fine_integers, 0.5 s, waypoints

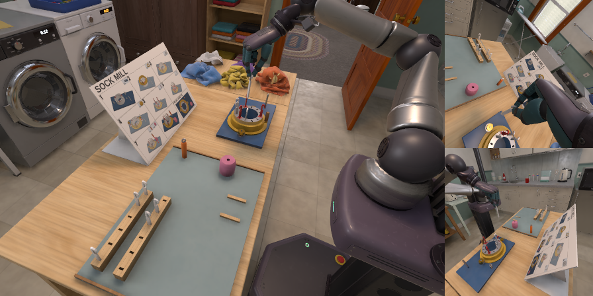R 490 -177 298, 5 4 -100, 78 62 6, 0, tips 15 40 124, 16 54 125, 7 45 63, -10 42 56, -22 42 51. Base. Camera 286 516 624, 28 -69 -67, -90 -43 7
49041,-17690,29796,13608,28034,835,0,1547,3956,12411,1633,5396,12507,669,4490,6309,-989,4219,5609,-2171,4152,5094,0,0,0

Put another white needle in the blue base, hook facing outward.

48216,-25839,19425,15345,27020,890,0,1698,4764,12163,1707,4610,12197,668,4485,6290,-1040,4171,5668,-2100,4073,5157,-2,3,4
